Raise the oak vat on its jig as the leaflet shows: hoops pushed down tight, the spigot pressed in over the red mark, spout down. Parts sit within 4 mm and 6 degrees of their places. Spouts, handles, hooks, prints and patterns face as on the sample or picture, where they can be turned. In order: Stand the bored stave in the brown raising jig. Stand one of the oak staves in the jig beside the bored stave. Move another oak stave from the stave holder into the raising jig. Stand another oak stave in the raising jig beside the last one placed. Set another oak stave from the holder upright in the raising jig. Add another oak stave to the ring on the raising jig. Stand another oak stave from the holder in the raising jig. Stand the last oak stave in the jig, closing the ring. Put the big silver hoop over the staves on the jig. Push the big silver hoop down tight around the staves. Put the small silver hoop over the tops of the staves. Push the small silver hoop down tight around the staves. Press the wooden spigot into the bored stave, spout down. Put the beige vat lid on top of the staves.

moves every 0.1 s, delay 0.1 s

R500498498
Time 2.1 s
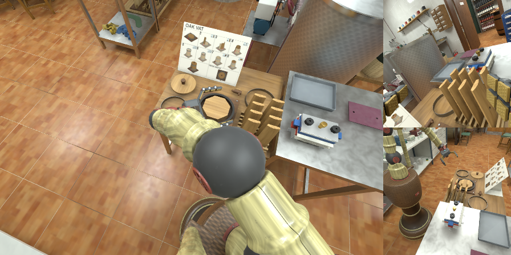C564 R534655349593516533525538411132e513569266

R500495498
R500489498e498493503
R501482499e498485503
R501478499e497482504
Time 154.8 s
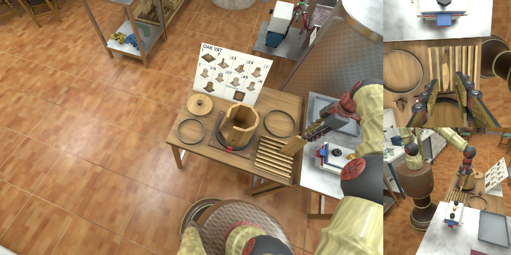C564 R629682329490599493464490407031e575576256

R500515499
R500517498
R499521497
R499522496
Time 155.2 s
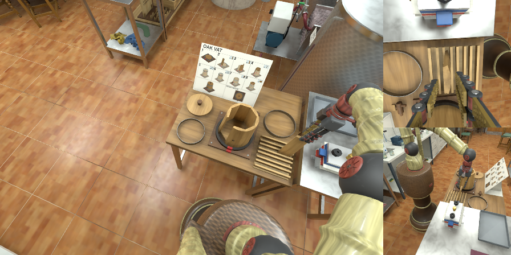C564 R629689329490599493463490408031e576578257

R499519497
R499513497
R499507498
Re503497504
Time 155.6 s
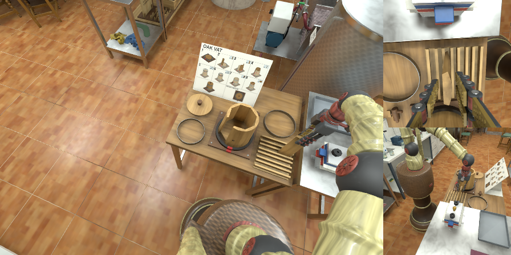C564 R629697328490599493463490408031e577580258

hold
R500498498501500500469
hold
hold
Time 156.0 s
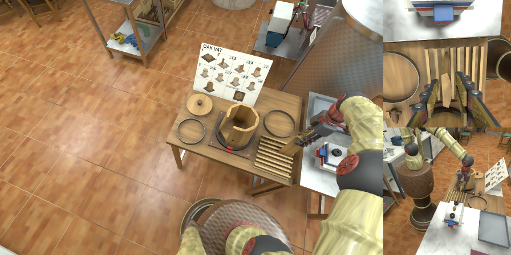C564 R629697328490599494463491407031e577580258

hold
hold
hold
hold
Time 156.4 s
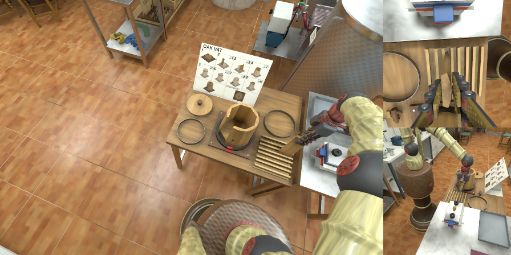C564 R629697328490599494463491407015e577580258

hold
hold
hold
hold
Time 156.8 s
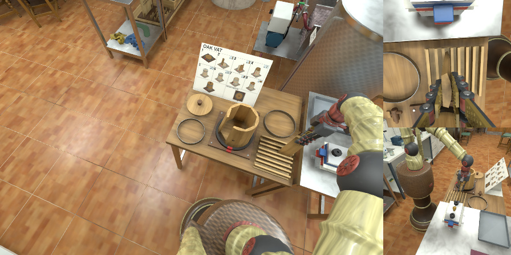C564 R629697328490599494463491407014e577580258

hold
R500487499
R499475499
R493465498500501500500
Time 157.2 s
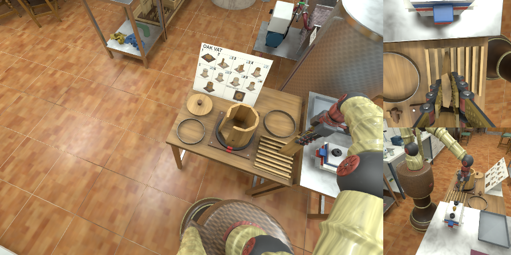C564 R629694328490599494463491407014e576578257

R482466496500503500500
R466477494500507500500
R453490493500509500500
R447498492499510501500
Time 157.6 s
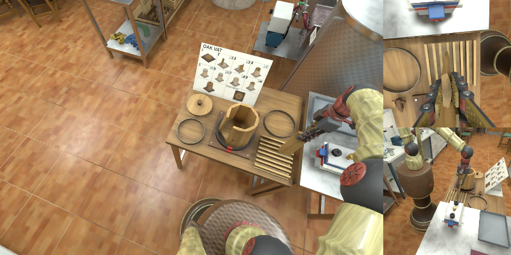C564 R619683326491599495457492410014e568571250

R447498493500511501500
R446499492500511501500
R446498492500510501500
R447498491500510501500
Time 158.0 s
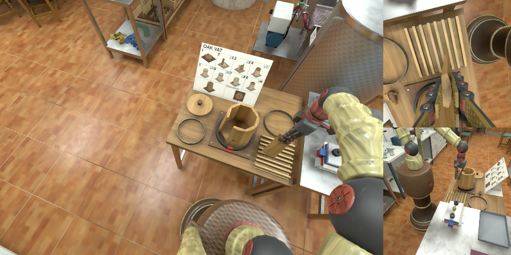C564 R597683324491600497444492418014e558567242

R447498492501511501500
R447498491500511502500
R447498492500511502500
R447498492500511501500
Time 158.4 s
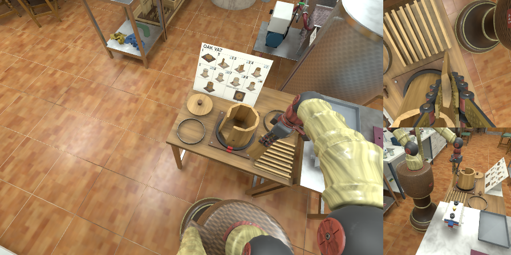C564 R575683321490599499432492427014e551565233

R447498493500511501500
R448498501500511501500
R452499512501512501500
R462501529501512501500
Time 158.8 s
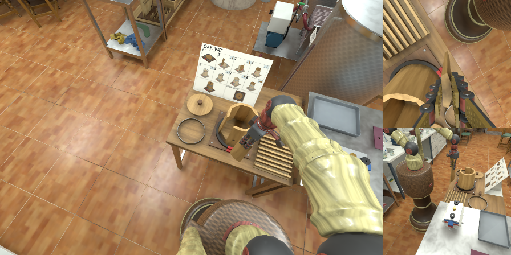C564 R553683321491600500421493439014e548564231

R473502542501512502500
R482503549500511502500
R486503547501510501500
R490501537502508500500
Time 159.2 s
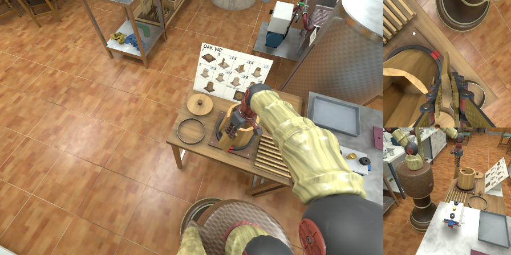C564 R543685337490599501412492453014e547566246

R492499525502506500500
R496498512
R499498504
R501498500
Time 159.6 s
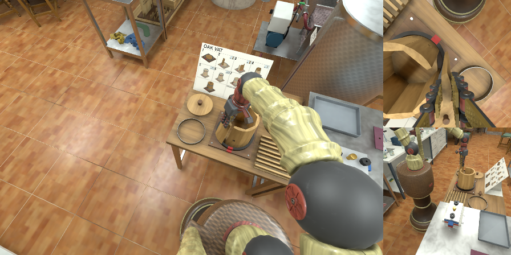C564 R540686346490599503409492459014e547567251

hold
hold
R500498499500501500500
R502500500
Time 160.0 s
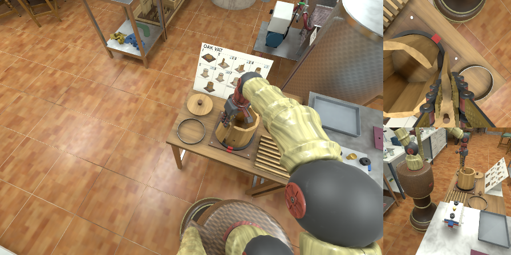C564 R540686347490599503409492459014e547567251

R506503502500500499500
R509506503500500499500
R510507504
R510505503
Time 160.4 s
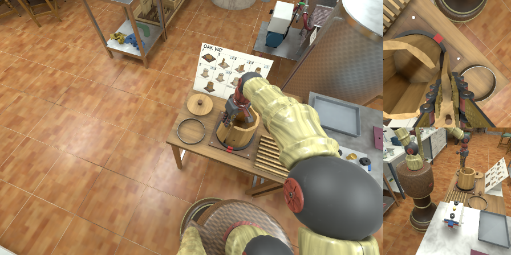C564 R542688348491600503409493460014e547568254

R509503502
R506501501
R503503499
R501506499
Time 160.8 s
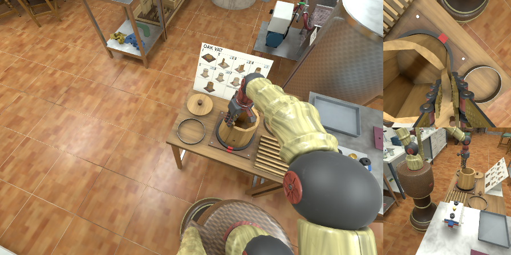C564 R545690350491600503409493460014e548569256

R500509498
R500509498
R500508498
R500506499
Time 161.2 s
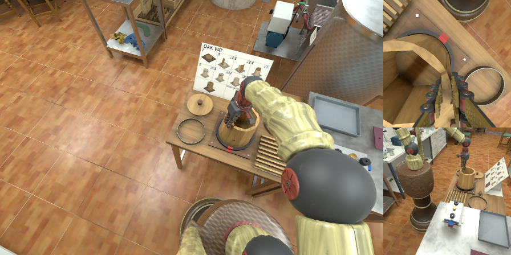C564 R545695349491600503409493460014e548571257

R500503499
R501501498
hold
hold
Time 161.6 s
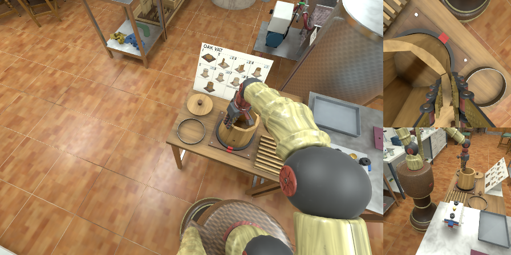C564 R545696350491600503409493460014e548571258

R500500498
R500500498500500499500
hold
hold
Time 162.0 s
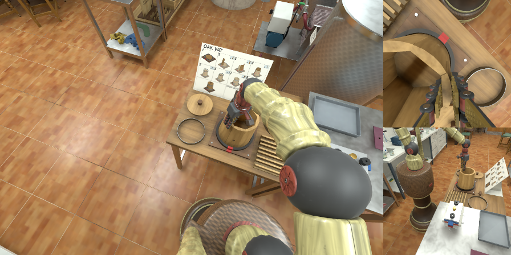C564 R545696350491600503409493460014e548571258

R501500498500500500513
hold
hold
hold
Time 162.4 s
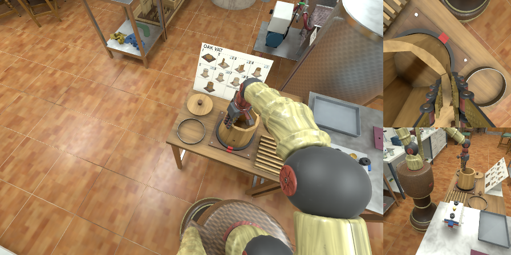C564 R545696350491600503409493460016e548572258

hold
hold
hold
hold
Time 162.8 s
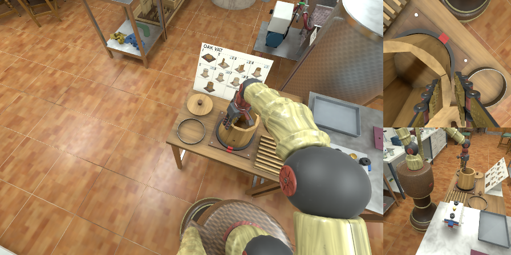C564 R545697350491600503409493460027e548572258

R501486499
R503473499500499499503
R511462500501496498500
R520460500501493497500
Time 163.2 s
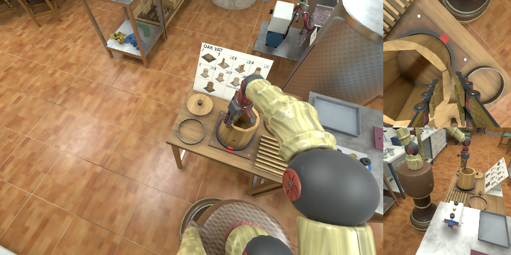C564 R547688350493600504410495458027e548568255

R532463501501488495500
R540468501501484493500
R543472501502482493500
R543472500502482493500
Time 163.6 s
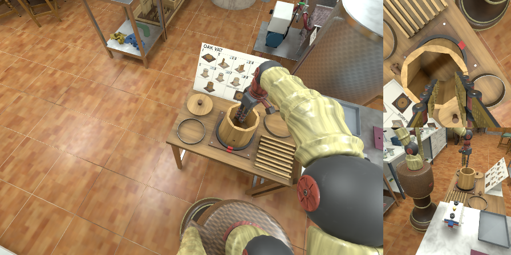C564 R562674351499600505420503440030e551563251

R543471500502482492500
R543470500502482492500
R543472500502482492500
R543475501502482492500
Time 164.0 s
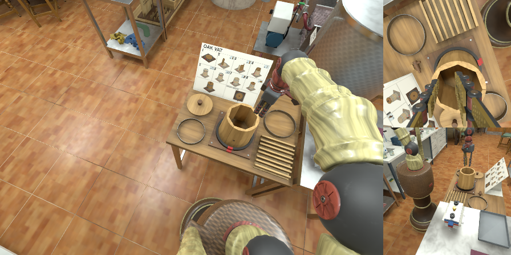C564 R580663351508599509439512421030e553560248

R542483501501482491500
R540490501500482491500
R538501500499482491500
R536510500499482491500
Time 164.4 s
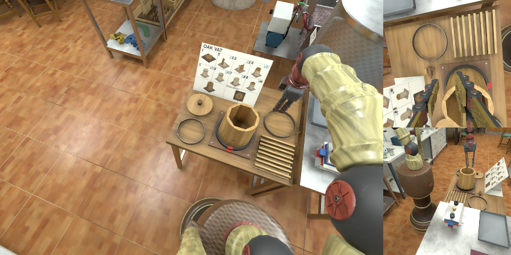C564 R596659352516598513464518409030e555559248

R534520500499483490500
R532528500498483490500
R530536500497483490500
R530539501497483490500
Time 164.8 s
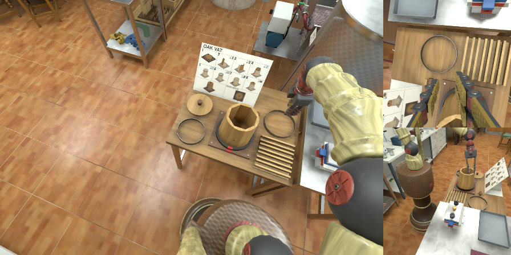C564 R610670353525596515490518402030e559563252

R530541500497483490500
R529541500498483490500
R529541499498483490500
R529541499497483490500
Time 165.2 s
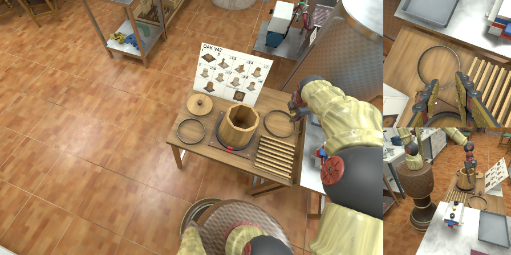C564 R623688353534592517516513402030e563569258

R529540500497483490500
R529541500498483490500
R529541501498483490500
R528541500497483490500
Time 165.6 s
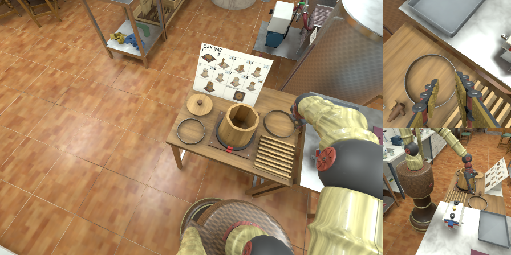C564 R635705354541588522541504409030e569579264

R528540500498484490500e517529516
R526538500498485491500
R520530500498487493500e515525512
R514521499499491494500e511519509
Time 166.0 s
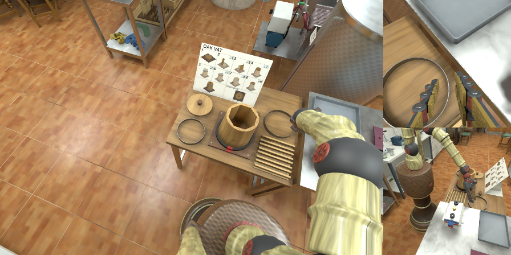C564 R645720354546584528559494420030e575589269

R507510499500495496500
hold
R499498500501500500500
hold
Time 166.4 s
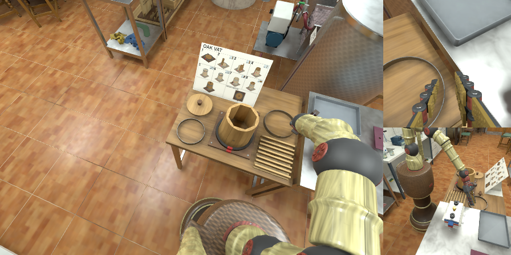C564 R647723354548583530563492422030e576591270

R500501499
R500509499
R498520499e505515510
R497528499e507518514
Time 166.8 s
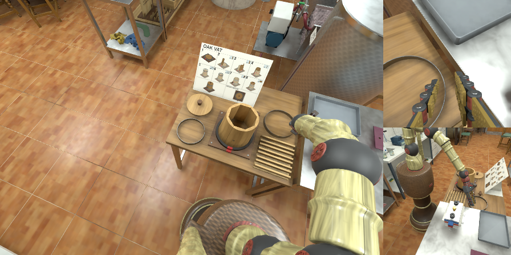C564 R647727355547583530562492422030e577594271

R498528500
R499525499e506518511
R500518498e506513511
R500510498
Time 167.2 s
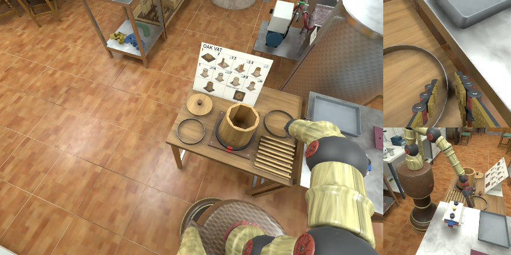C564 R647738354548583530562492422030e579600275

hold
hold
R500497499501500500470
hold
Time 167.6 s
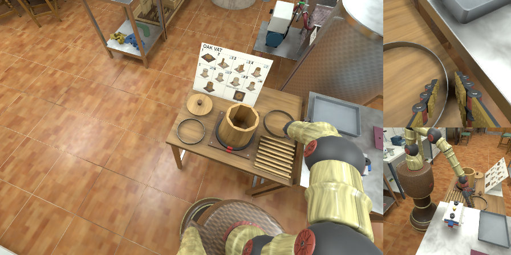C564 R647739354548583530562492422030e579601275

hold
hold
hold
hold
